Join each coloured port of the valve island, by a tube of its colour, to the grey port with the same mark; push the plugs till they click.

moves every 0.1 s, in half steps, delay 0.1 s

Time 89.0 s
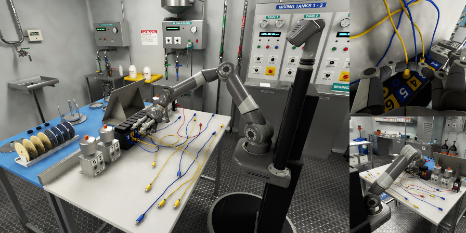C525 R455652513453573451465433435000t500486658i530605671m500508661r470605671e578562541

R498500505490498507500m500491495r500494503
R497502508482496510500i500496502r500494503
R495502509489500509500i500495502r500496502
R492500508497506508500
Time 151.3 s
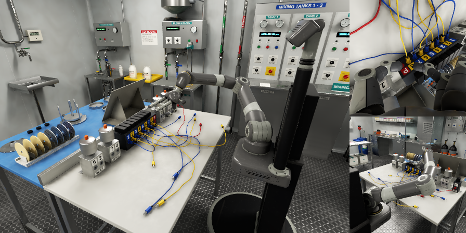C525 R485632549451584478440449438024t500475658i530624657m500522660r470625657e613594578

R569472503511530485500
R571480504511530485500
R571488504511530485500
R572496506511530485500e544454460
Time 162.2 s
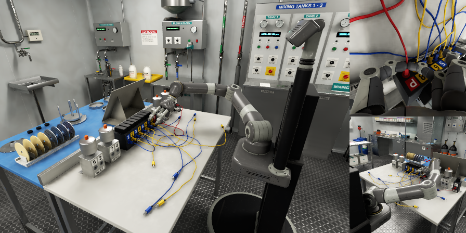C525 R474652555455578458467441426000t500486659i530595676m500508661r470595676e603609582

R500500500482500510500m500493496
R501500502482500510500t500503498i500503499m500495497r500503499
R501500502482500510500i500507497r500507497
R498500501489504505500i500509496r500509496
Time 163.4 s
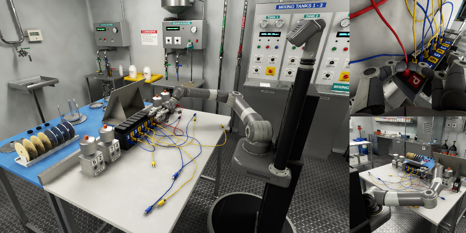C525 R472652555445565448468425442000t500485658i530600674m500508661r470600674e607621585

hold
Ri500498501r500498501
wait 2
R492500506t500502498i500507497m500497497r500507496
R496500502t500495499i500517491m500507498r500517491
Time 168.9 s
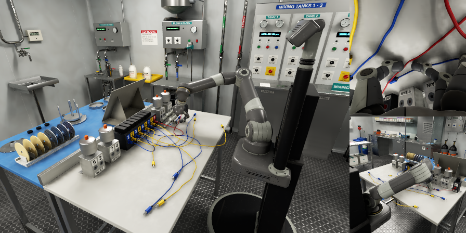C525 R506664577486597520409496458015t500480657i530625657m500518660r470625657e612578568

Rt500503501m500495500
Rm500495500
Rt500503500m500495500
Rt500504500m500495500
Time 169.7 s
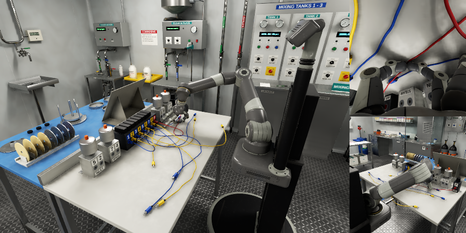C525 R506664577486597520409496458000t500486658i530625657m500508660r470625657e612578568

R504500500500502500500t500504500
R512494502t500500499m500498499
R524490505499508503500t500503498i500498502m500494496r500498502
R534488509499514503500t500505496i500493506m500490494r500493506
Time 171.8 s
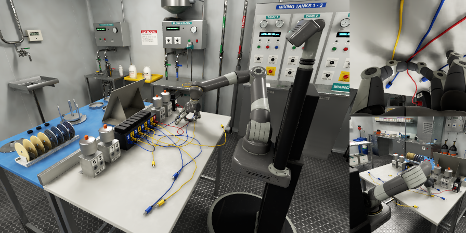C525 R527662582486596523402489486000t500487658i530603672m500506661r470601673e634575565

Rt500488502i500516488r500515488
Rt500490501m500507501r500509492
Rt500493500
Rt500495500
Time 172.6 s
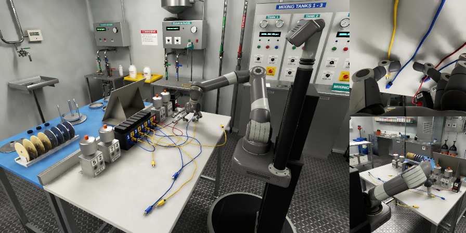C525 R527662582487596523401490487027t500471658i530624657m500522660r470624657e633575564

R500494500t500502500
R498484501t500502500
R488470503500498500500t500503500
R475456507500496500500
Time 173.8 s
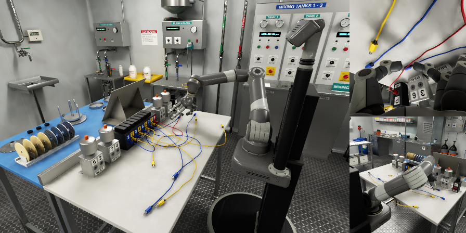C525 R517651585476595519414489450024t500475658i530624657m500522660r470624657e632576566

R481498506503466503500
R479500507502466504500
R479500507502466504500e497528519
R481502506503466503500e495528519
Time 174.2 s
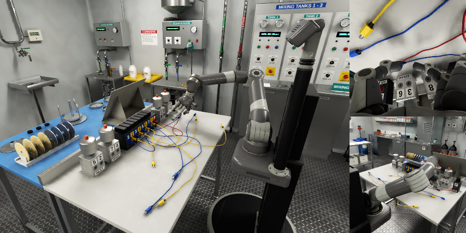C525 R513651587470594514431488428024t500475658i530624657m500522660r470624657e632580569

R481504506503468503500
R483506505503472501500
R485506506503478501500
R489510505501486502500
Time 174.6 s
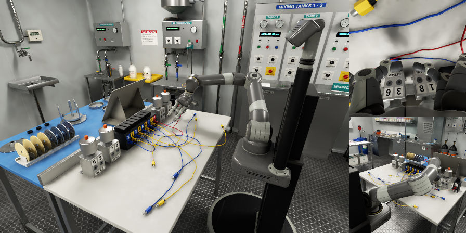C525 R508652588466594508451489413024t500475658i530624657m500522660r470624657e630585572

R494508502501494502500
R498504501
hold
R500500500
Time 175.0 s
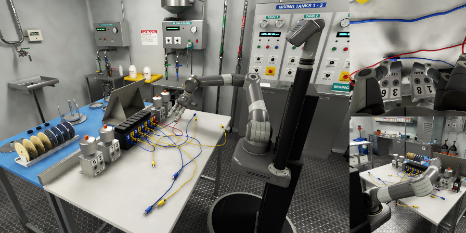C525 R507653588465593506457489410024t500475658i530624657m500522660r470624657e629587573

hold
R498498505499498498500t500492500m500508500
R496496515
R492494527499492494500
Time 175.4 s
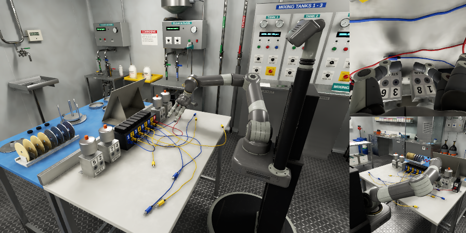C525 R506653589465594505458490410031t500472658i530624657m500526660r470624657e629587573

R491492541499486487500
R487494547500482485500
R486498549500480485500
R488500544500482485500e442506501
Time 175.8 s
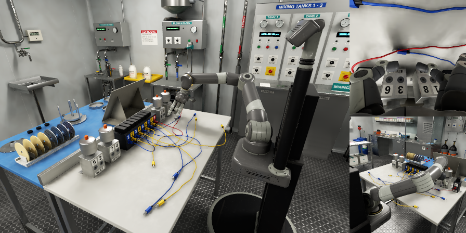C525 R504652598473596501468492406040t500467658i530624657m500530660r470624657e620586574

R490502537501486487500
R492502527501492491500
R495502519500496496500
R499504513
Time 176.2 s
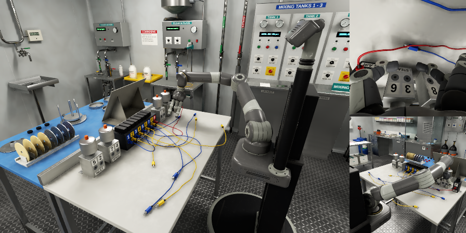C525 R503652606482598498476494403040t500467658i530624657m500530660r470624657e609588574

hold
hold
hold
R500512500
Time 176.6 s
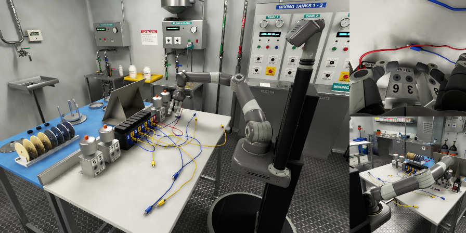C525 R502653607482598499477494403040t500467658i530624657m500530660r470624657e608588574

R500526500
R502538499
R502542499
R502534499
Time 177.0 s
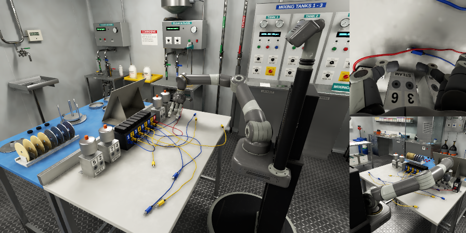C525 R503659607482598499476494403040t500467658i530624657m500530660r470624657e608590575

R501522497e506514508
R507508495501508502500e516508506
R513502495501518502500
R517500493501520502500
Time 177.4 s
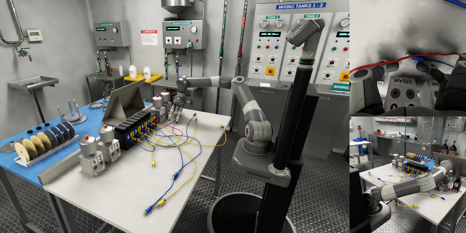C525 R504663606481598500472494404040t500467658i530624657m500530660r470624657e610592577

R514500492502520504500
R514500492502520504500
R517498493501520502500
R517498493501520502500
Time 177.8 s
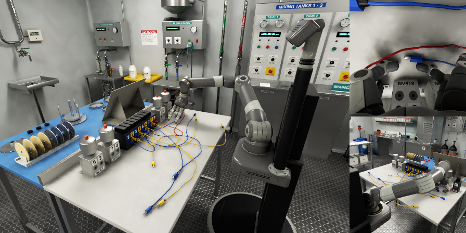C525 R507663605479598504457495410040t500467658i530624657m500530660r470624657e616590576

R518500490501522502500
R518500490501522502500e523494497
R517500488501522502500e523496497
R517500488502524504500e521490493
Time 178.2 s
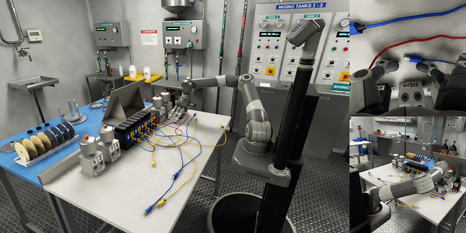C525 R511663603479597508443495418040t500467658i530624657m500530660r470624657e621588575

R517500488503524503500e518488492
R517498488503522501500
R515500489501522502500
R513500490501520502500
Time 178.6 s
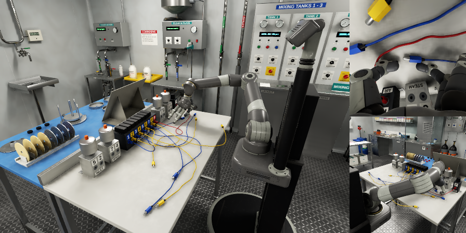C525 R514663601479597514429495430040t500467658i530624657m500530660r470624657e625586573

R514500492503520501500
R513500490503518501500
R512500488501518502500
R513500490501520502500
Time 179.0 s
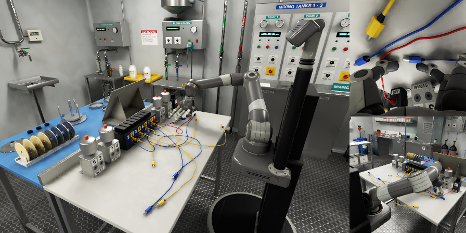C525 R517663598480596518419495441040t500467658i530624657m500530660r470624657e627583571

R514500492503520501500e507494495
R508500494502512499500e504498498
hold
hold
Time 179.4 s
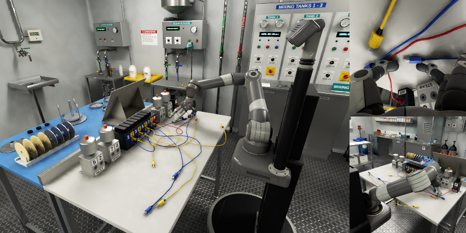C525 R520663597482596522413495451040t500467658i530624657m500530660r470624657e629581570

R498500501500506500500t500506500m500496500
R497502503502514499500t500507500m500495500
R502502504502522499500m500495500
R508500503502530499500m500495500
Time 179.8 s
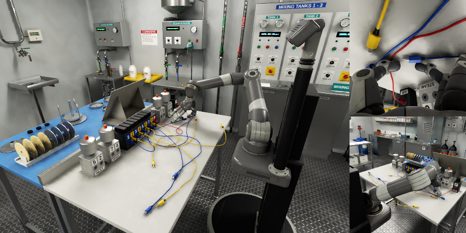C525 R519663597484596524410495457032t500472658i530625657m500527660r470624657e627580570

R510500498502534499500t500502500
R506502493502534499500t500499500m500499500
R502502495503536501500t500500499i500499501m500497499r500499501e481492495
R501500493503536501500t500501500i500499500m500499500r500501500
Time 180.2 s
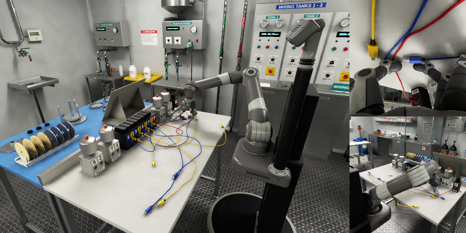C525 R521663597491596528402496482026t500474657i530625657m500523660r470624657e624577568

R498500490502536499500t500501500i500499501m500497499r500499501
R496500486502536499500t500501501i500500499m500501501r500501500
R496502484504536498500i500503497e467492494
R499502483504536498500e468494496
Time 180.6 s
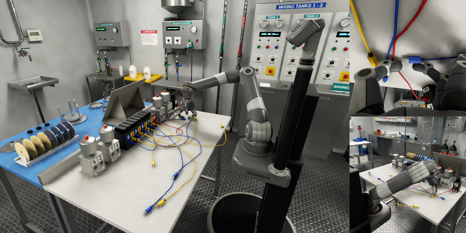C525 R521663595498595531401495510023t500475657i530623658m500522660r470624657e618575566

R501502482501536497500i500504496e467494494
R503502481501536497500i500504496e468494492
R503500481501532497500i500504496e473494492
R501500482501526497500t500499501i500504496
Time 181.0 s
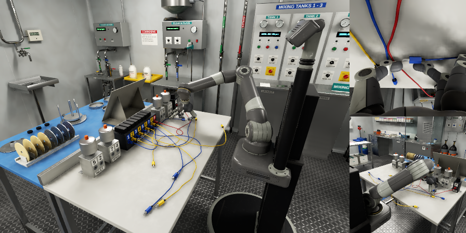C525 R521663591508595532407495537023t500476657i530625657m500523660r470625656e612573565

R491502484503520497500i500503496
R483502486504514498500i500503496
R477502486502508499500i500503496
R480502489499504498500i500502496
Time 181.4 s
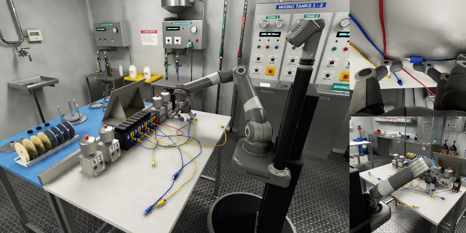C525 R519663588513594532413495549023t500476658i530624657m500523660r470625656e606572563

R486504493t500499501i500503495
R494506496i500504494
Ri500506492
Ri500507491
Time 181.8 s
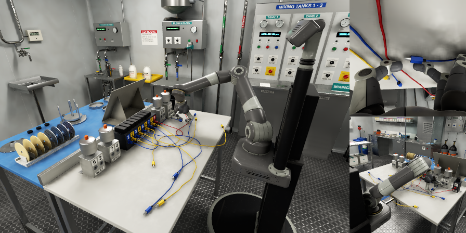C525 R517663586514594532414495551024t500476658i530624657m500523660r470625656e603573563

Rt500498501i500508489
Ri500508489
Ri500508489
R500502500i500502497
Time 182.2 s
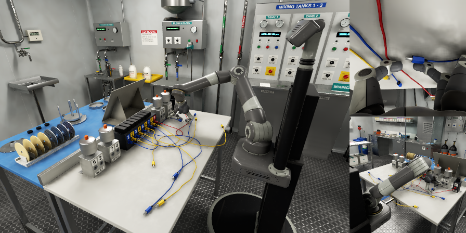C525 R517663586514594532414496551024t500476657i530628653m500523660r470625656e602573563

R500492500i500497503
R500480500500498500500i500496504
R500470500500490500500e513490495
R500466500498482501500t500501500i500502498
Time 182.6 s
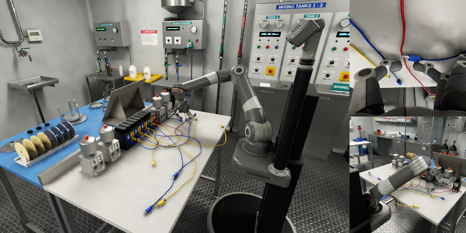C525 R517661586514594532413496549025t500474659i530624658m500523660r470625656e603572562

R500474500497474499500t500501499
R500482500497466499500i500503497
R499488498497464499500
R500488500497464499500e528500503
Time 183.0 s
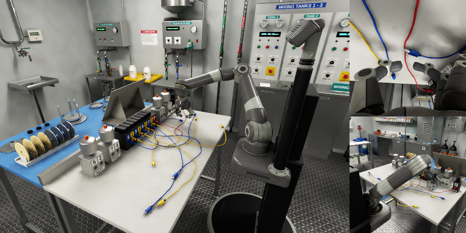C525 R517655586507594532404497529024t500475658i530623658m500523660r470625656e608569561

R497488499498464501500e528504505
R498488501498466501500e528502503
R497490499497466499500e523502503
R495490498497464499500e522504506
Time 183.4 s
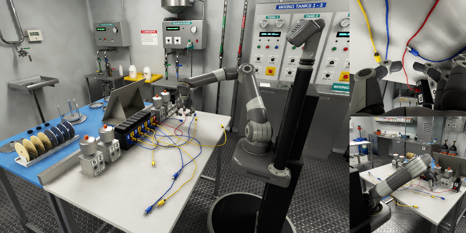C525 R516653586498595532400498501024t500475658i530623659m500523660r470625656e614569562

R495490498497466499500e522506506
R496490500497466499500e520508507
R495492498497464499500
R493492499498464501500
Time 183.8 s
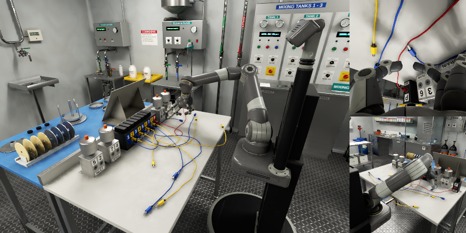C525 R515650586491596528404499474024t500475658i530623659m500523660r470625656e618571563

R493492499498466501500
R492494497497466499500
R490496498497466499500
R491496499497466499500e508518514
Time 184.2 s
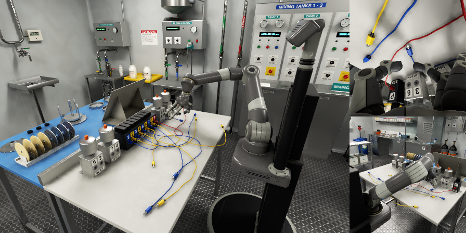C525 R513649585484596523414498448024t500475658i530623659m500523660r470625656e622572564

R489496500497466499500e507522517
R488496498497464499500
R488498497497464499500
R488498498496466502500
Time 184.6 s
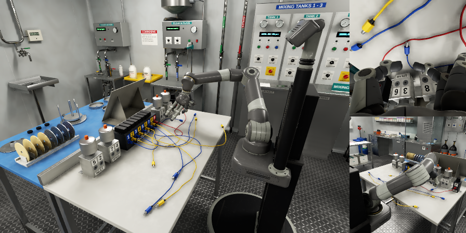C525 R510648584480597516432498427024t500475658i530623659m500523660r470625656e623576567

R489500500496466502500
R490500498497466499500
R488500498499468498500
R488502498497474499500e492518512
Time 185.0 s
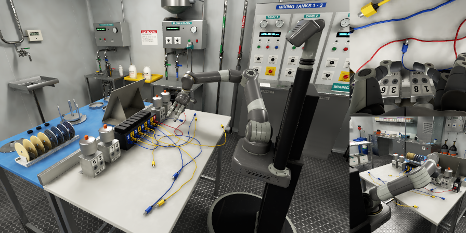C525 R508648584476597508454496411024t500475658i530623659m500523660r470625656e623579569

R491506499498482501500
R493508499500490500500
R495506498500496500500
R497502499
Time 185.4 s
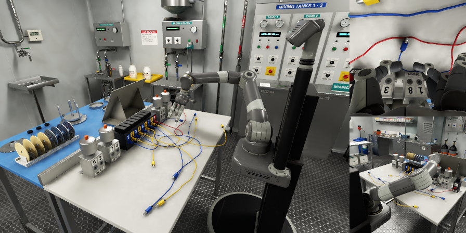C525 R506649583476597504465496406024t500475658i530623659m500523660r470625656e621582571

hold
hold
R501506502500504500500t500504500i500502498m500496500
R501512506499508498500t500501500i500501499m500497499r500498501
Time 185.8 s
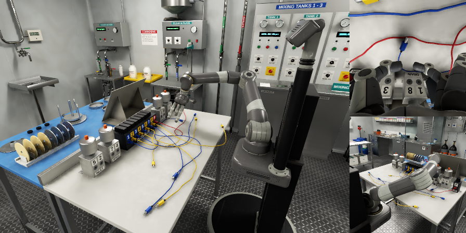C525 R506650584476597504465495407024t500475658i530623659m500523660r470625656e621582571

R499514507498514496500t500503500i500502498r500499500
R499516507498520496500t500501500i500502498m500498499r500499501
R501518508498522496500t500502499i500499500m500495498r500497503
R501518508498522496500t500499500i500503497m500499500r500501500
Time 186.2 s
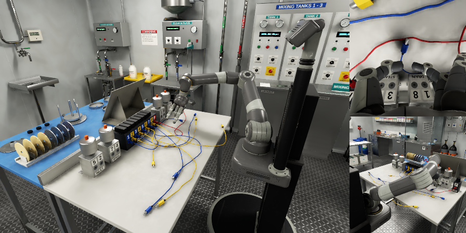C525 R506653585479598506453495412018t500478658i530621660m500519660r470624657e619582571

R499518507498522496500t500502499i500502498m500497499r500498502e489506505
R499516507498520496500t500501500i500505496m500502501r500502498
R501514506499518498500i500505496m500502501
R500514504499514498500
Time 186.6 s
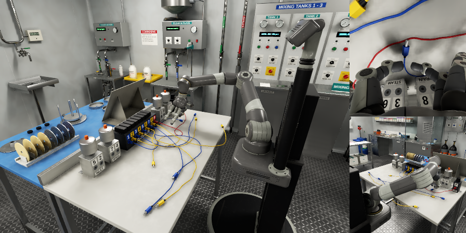C525 R506657587483598508439495421015t500479657i530620661m500517659r470623658e616583572

R500518504499510498500i500503497
R501524506499506498500i500502498
R502522504
R499518503
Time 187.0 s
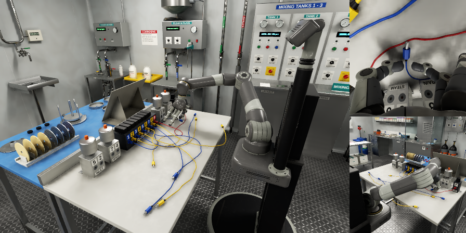C525 R506662588484598508434496425017t500479657i530624657m500519660r470625657e615584572

R501514502
R500510500
hold
hold
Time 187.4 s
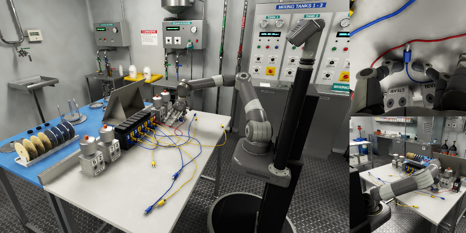C525 R506664589484598508434496425016t500479657i530625657m500519660r470625657e614585573

R500502500t500499501
hold
Rt500503501m500496500
Rt500504501
Rm500495500
Rt500503501m500495500
